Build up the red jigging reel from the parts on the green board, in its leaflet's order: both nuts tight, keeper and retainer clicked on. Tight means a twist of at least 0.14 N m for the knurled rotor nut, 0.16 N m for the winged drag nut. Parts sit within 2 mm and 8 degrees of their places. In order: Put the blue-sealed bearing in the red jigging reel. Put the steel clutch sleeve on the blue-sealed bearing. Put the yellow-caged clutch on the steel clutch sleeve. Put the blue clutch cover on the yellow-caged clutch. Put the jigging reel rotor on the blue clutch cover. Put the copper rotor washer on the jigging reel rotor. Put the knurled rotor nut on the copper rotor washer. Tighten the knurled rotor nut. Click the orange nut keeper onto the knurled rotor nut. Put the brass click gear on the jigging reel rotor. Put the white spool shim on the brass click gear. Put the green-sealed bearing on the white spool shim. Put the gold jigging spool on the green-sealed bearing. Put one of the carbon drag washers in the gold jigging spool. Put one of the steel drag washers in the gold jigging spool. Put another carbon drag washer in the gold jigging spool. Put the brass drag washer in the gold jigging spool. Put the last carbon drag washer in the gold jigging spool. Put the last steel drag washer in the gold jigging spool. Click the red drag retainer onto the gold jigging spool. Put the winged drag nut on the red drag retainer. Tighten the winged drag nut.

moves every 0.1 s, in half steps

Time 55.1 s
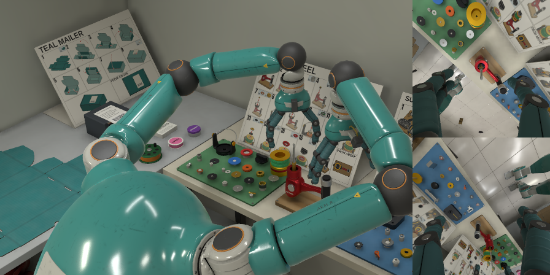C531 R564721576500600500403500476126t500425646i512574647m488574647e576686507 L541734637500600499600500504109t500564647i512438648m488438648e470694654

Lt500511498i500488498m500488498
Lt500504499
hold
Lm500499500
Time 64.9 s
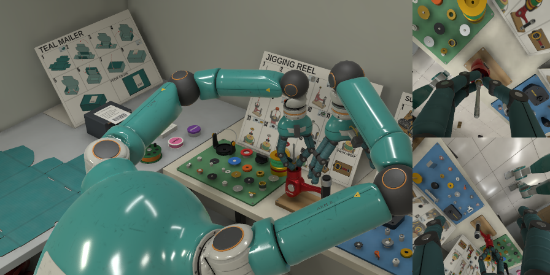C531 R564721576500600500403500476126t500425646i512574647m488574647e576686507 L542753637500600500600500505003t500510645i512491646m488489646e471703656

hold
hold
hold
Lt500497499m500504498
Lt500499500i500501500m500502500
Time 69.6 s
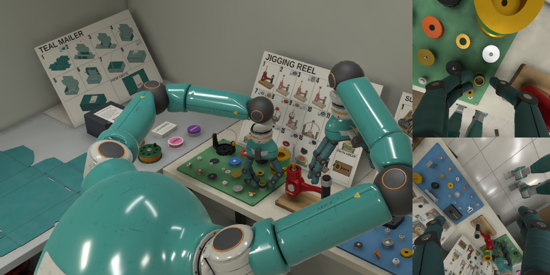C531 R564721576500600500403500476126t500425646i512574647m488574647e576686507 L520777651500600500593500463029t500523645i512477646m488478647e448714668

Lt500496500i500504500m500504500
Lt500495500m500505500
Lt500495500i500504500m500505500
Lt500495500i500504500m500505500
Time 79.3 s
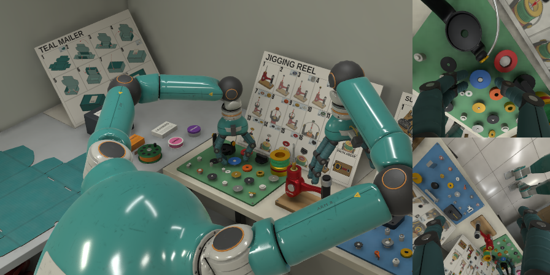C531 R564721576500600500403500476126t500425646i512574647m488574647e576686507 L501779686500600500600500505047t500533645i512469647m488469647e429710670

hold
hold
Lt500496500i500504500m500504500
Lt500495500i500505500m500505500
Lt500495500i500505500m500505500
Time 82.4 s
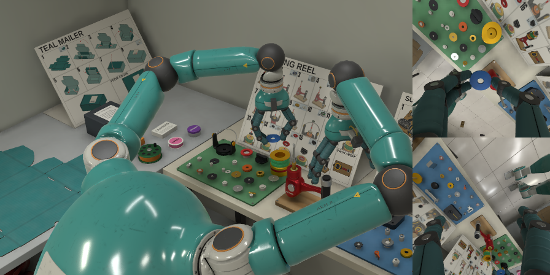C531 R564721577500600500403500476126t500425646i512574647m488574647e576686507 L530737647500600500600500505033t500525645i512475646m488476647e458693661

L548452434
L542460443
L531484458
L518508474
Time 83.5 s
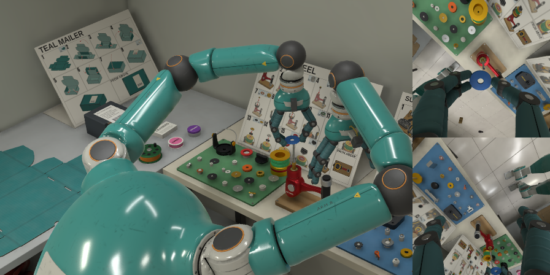C531 R564721576500600500403500476126t500425646i512574647m488574647e576686507 L540731633500600500600500505033t500525645i512475646m488476647e470690653

L504512511e498498501
L508524521
L507536519
L505546513
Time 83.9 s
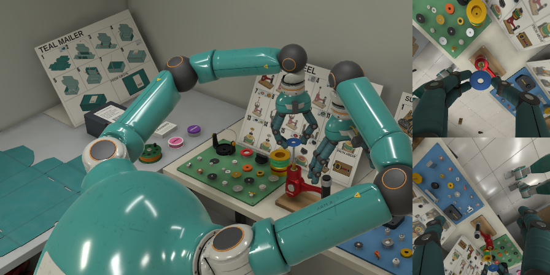C531 R564721576500600500403500476126t500425646i512574647m488574647e576686507 L541735636500600500600500505033t500525645i512475646m488476647e470691653

L502552506
L500554500
L500548500
L500538500
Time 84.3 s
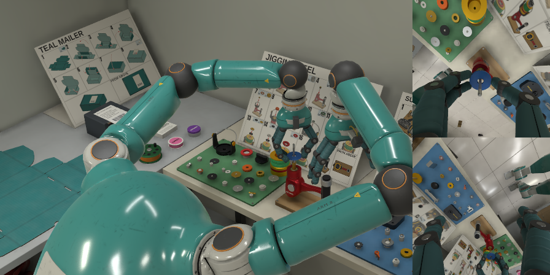C531 R564721576500600500403500476126t500425646i512574647m488574647e576686507 L541747637500600500600500505033t500525645i512475646m488476647e470697655

L500528500
L500522500
L500518500
L500518500m500507498
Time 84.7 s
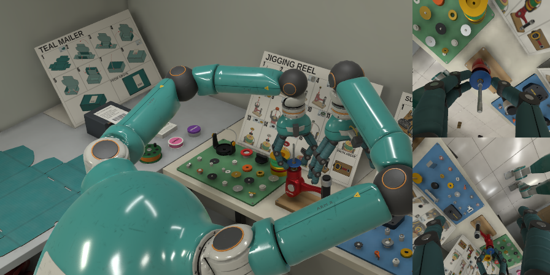C531 R564721576500600500403500476126t500425646i512574647m488574647e576686507 L541752637500600500600500505033t500525645i512475646m488476647e470699656

L500510500
hold
hold
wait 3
L500498500
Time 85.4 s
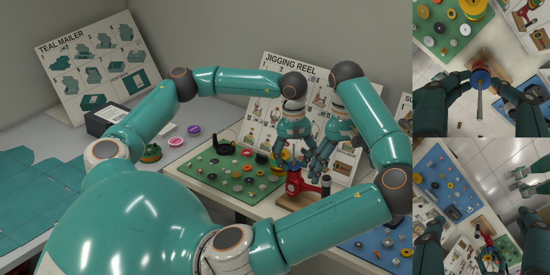C531 R564721576500600500403500476126t500425646i512574647m488574647e576686507 L541753637500600500600500505033t500525645i512475646m488476646e470700656

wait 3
Lt500496499i500503499m500503499
Lt500501500i500501500m500501500
Lt500501500i500498500m500499500
Lt500502500i500497500m500497500
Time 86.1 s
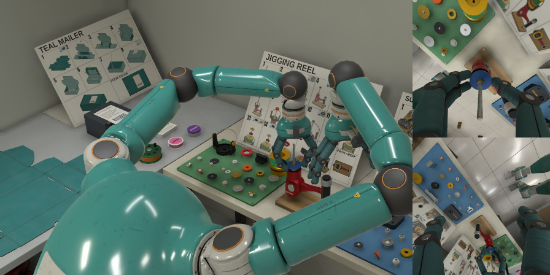C531 R564721576500600500403500476126t500425646i512574647m488574647e576686507 L541753637500600500600500505035t500527645i512474647m488475647e470700656

Lt500503500i500496500m500496500
Lt500503500
Li500497500m500497500
Lt500502500
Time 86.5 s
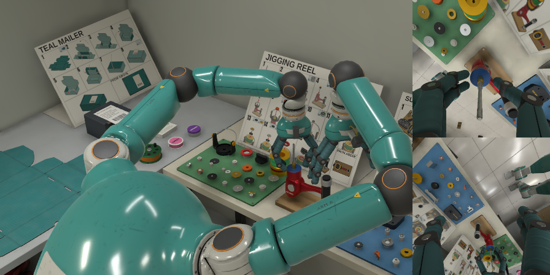C531 R564721576500600500403500476126t500425646i512574647m488574647e576686507 L541753637500600500600500505043t500530645i512470647m488470647e470700656

Li500499500
Lm500499500
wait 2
L500480500t500509500i500492500m500491500
L500456500t500517500i500483500m500483500
L500432500t500520500i500480500m500481500
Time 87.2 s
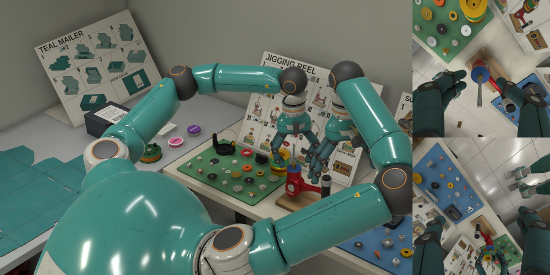C531 R564721577500600500403500476126t500425646i512574647m488574647e576686507 L541750637500600500600500505053t500536645i512466647m488465647e470698656

L499422503
L488432520500494500500
L474456538501488502500t500502500m500497500
L458492559501482502500
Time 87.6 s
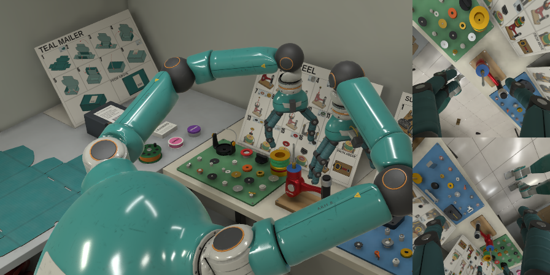C531 R564721576500600500403500476126t500425646i512574647m488574647e576686507 L538734641500600500600500509086t500552645i512449647m488449647e467692655

L448520576500478500500
L443534584500476500500
L443534584500476500500e429512532
L442534583500476500500e433508526
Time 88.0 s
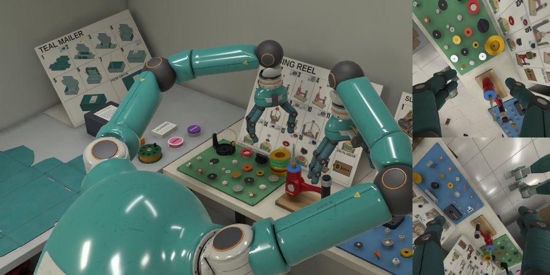C531 R564721577500600500403500476126t500425646i512574647m488574647e576686507 L526740658500600500596500526087t500553645i512449647m488449647e453694663

L442534583500476500500
L442534583500476500500
L443534584500476500500
L442534583500476500500
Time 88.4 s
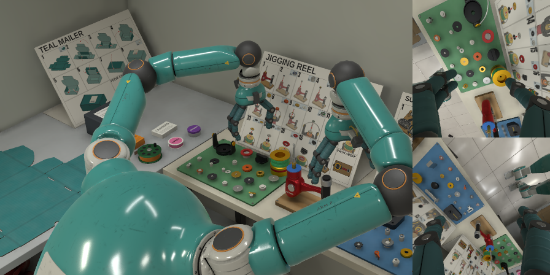C531 R564721576500600500403500476126t500425646i512574647m488574647e576686507 L515747674500600500591500542087t500553645i512449647m488449647e439698667

L444534582500476500500
L444534584501476502500
L444534582501478502500
L446532577500478500500
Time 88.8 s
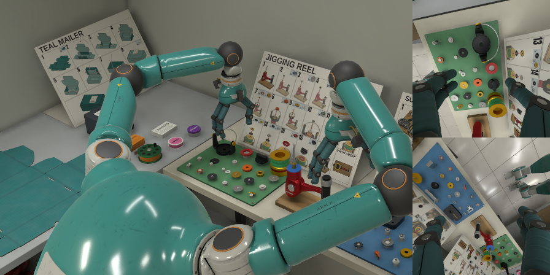C531 R564721576500600500403500476126t500425646i512574647m488574647e576686507 L500755694500600500581501559087t500553645i512449647m488449647e431701669

L453530567500476500500
L470532544500476500500
L485534521502478499500
L496520506502486499500
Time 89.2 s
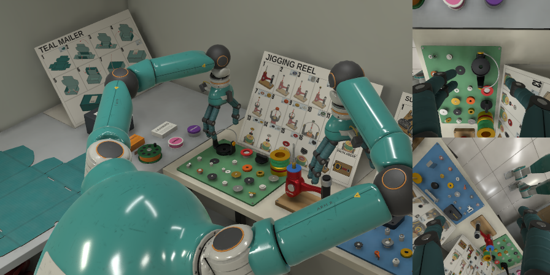C531 R564721576500600500403500476126t500425646i512574647m488574647e576686507 L493762705500600499569500572087t500553645i512449647m488449647e427704670

hold
L500500500
hold
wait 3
L500514500e504496500
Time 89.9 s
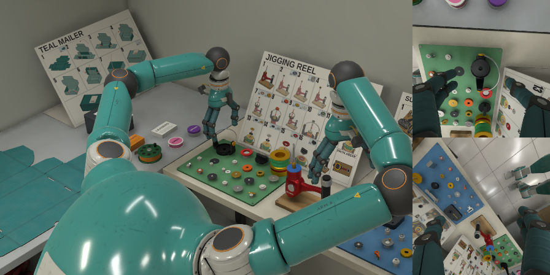C531 R564721576500600500403500476126t500425646i512574647m488574647e576686507 L493763705500600500567500574087t500553645i512449647m488449647e427704670

L500530500
L500540500500500500500
L499546498
L499544498
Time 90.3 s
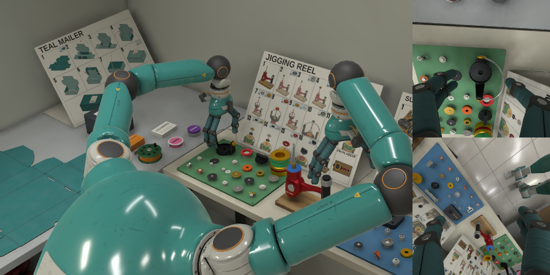C531 R564721576500600500403500476126t500425646i512574647m488574647e576686507 L493771705500600500567500574087t500553645i512449647m488449647e427706670

L498542501
L498534501
L500524500
L500514500
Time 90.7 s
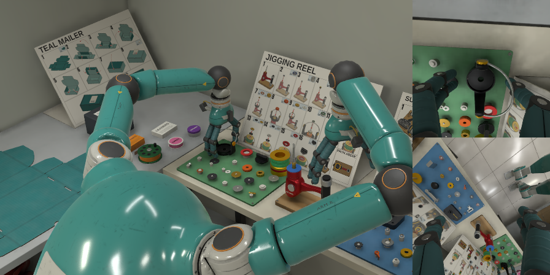C531 R564721576500600500403500476126t500425646i512574647m488574647e576686507 L492779705500600500567500574087t500553645i512449647m488449647e427709670

L500504500
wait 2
Lt500493500i500505500m500505500
hold
Lt500495500i500505500
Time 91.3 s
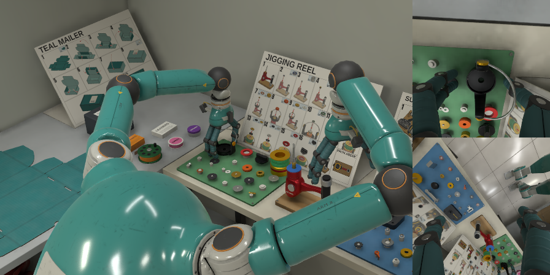C531 R564721576500600500403500476126t500425646i512574647m488574647e576686507 L492779705500600500567500574079t500548645i512452647m488451646e428709670

Li500505500m500505500
Li500505500m500505500
Lt500499500i500505500m500505500
Lt500498500i500505500m500505500
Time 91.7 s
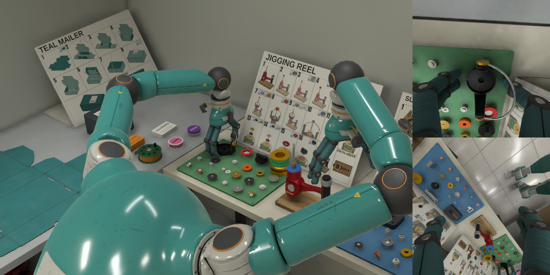C531 R564721576500600500403500476126t500425646i512574647m488574647e576686507 L492779705500600500567500574074t500546645i512457647m488454646e428709670

Lt500497500i500505500m500505500
Lt500495500i500505500m500505500
Lt500495500i500505500m500505500
Lt500495500i500505500m500505500
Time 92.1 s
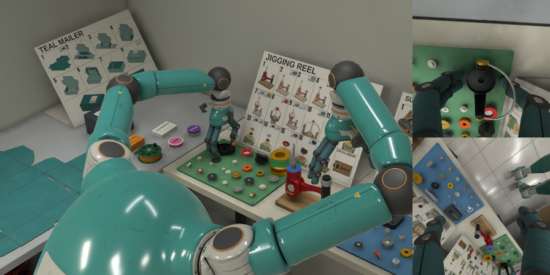C531 R564721576500600500403500476126t500425646i512574647m488574647e576686507 L492779705500600500567500574063t500541645i512463647m488459646e427709670

Lt500495500i500505500m500505500
Lt500495500i500505500m500505500
Lt500495500i500505500m500505501
Lt500495500i500505500m500505501
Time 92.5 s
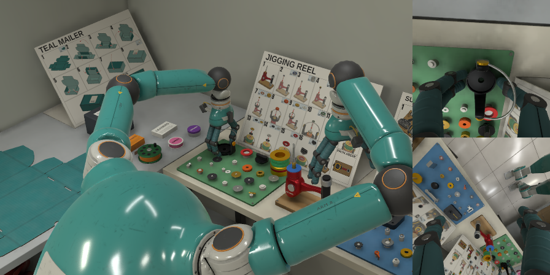C531 R564721576500600500403500476126t500425646i512574647m488574647e576686507 L492779705500600500567500574052t500536645i512468647m488464646e427709670

Lt500495500i500505500m500505500
Lt500501500i500500499m500505500
Lt500501500m500505500
Lm500505500
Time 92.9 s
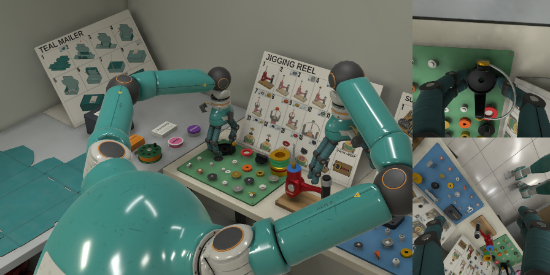C531 R564721576500600500403500476126t500425646i512574647m488574647e576686507 L492779705500600500567500574049t500535646i512469647m488468646e427709670

Lm500499500
Lt500493499i500504500m500503500
Lt500486497i500509499m500508498
Lt500482496i500512498m500512498
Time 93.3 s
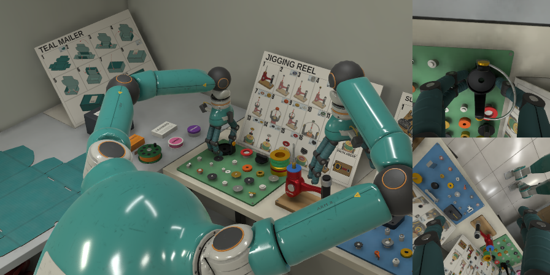C531 R564721576500600500403500476126t500425646i512574647m488574647e576686507 L492779705500600500567500574046t500533645i512470646m488469646e427709670

Lt500484496i500512497m500513497
Lt500483496i500514497m500514497
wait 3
L500492500
L502484499500498500500
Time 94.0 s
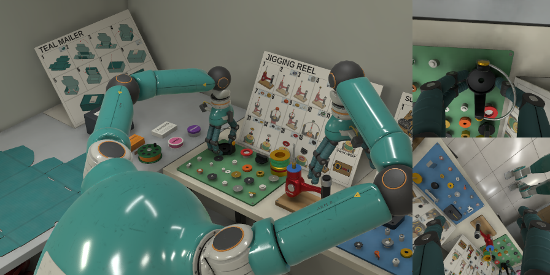C531 R564721577500600500403500476126t500425646i512574647m488574647e576686507 L492778705500600500567500574045t500533645i512471646m488470646e427709670

L508472493500490500500
L516466481500482500500
L532458462500480500500
L546452446500480500500
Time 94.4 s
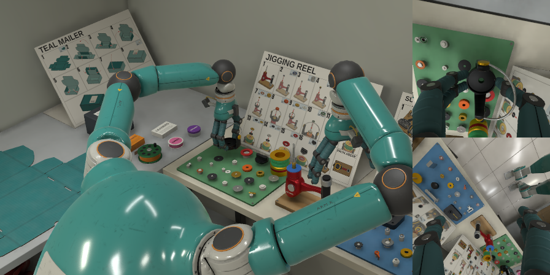C531 R564721577500600500403500476126t500425646i512574647m488574647e576686507 L498770699500600500557500582045t500533645i512471646m488470646e429706670

L553448437500480500500
L554446434500480500500
L557444431500480500500
L557444431498480501500e547470488
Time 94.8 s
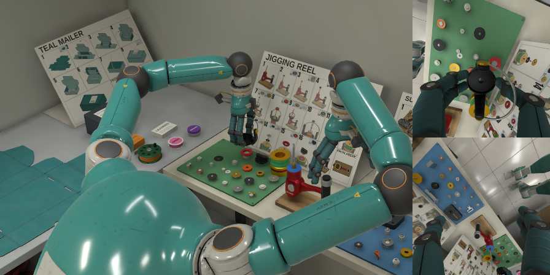C531 R564721576500600500403500476126t500425646i512574647m488574647e576686507 L508760686500600500546500589045t500533645i512471646m488470646e436702669

L557444431498480501500e548470486
L556444433500480500500
L556446433500480500500
L558442433500480500500
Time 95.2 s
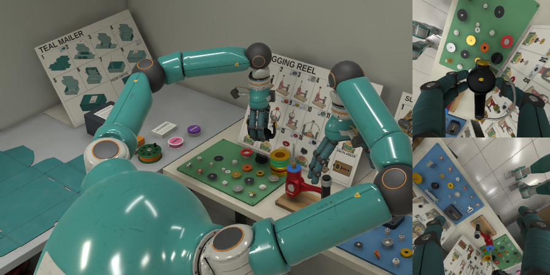C531 R564721576500600500403500476126t500425646i512574647m488574647e576686507 L523746669500600500530500596045t500533645i512471646m488470646e447696665

L557444431498480501500
L557444431500480500500
L558444433500480500500
L556446433500480500500
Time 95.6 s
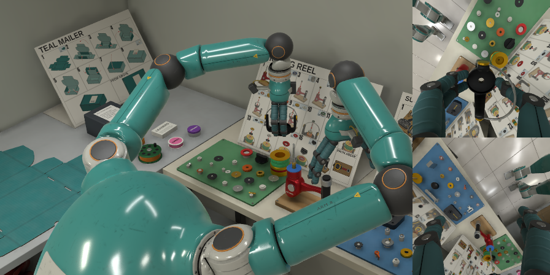C531 R564721576500600500403500476126t500425646i512574647m488574647e576686507 L536733654500600500514500599045t500533645i512471646m488470646e461691658

L551450437500480500500
L546458446500480500500
L532482462500480500500
L519506478500480500500
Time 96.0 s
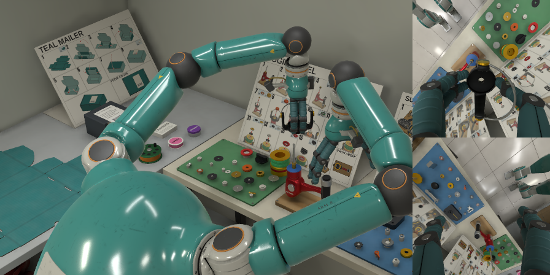C531 R564721576500600500403500476126t500425646i512574647m488574647e576686507 L544727644499600500499500600045t500533645i512471646m488470646e472686650

L507512491
hold
L500500500
hold
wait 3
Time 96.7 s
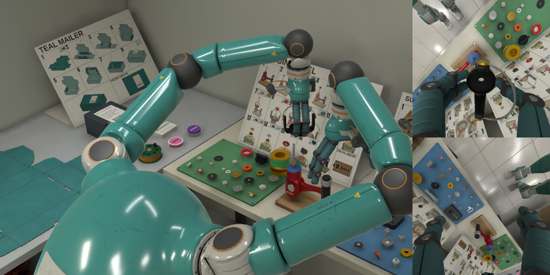C531 R564721576500600500403500476126t500425646i512574647m488574647e576686507 L545728643499600500496500600045t500533645i512471646m488470646e473687650

L493504488
L484510476500498500500
L483514472
L484516474
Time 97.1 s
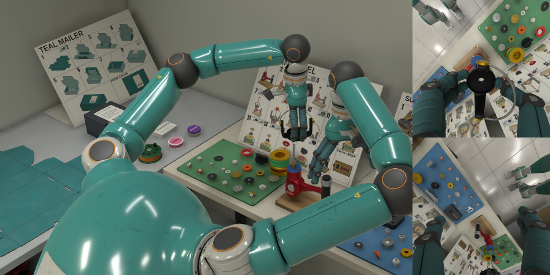C531 R564721576500600500403500476126t500425646i512574647m488574647e576686507 L542730639500600500495500600045t500533645i512471646m488470646e471687651

L488520481
L495528491e492506507
L499540498e494508507
L500548500e499520509
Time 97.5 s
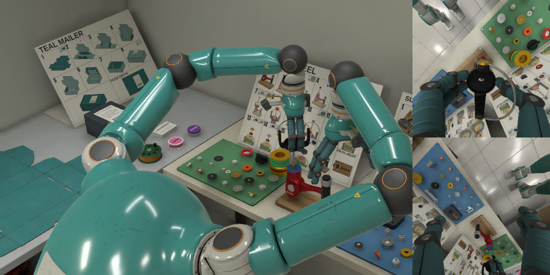C531 R564721576500600500403500476126t500425646i512574647m488574647e576686507 L541735636500600500495500600045t500533645i512471646m488470646e469689653

L501550502e497522510
L501550502e495524510
L500538500e497518508
L499526498
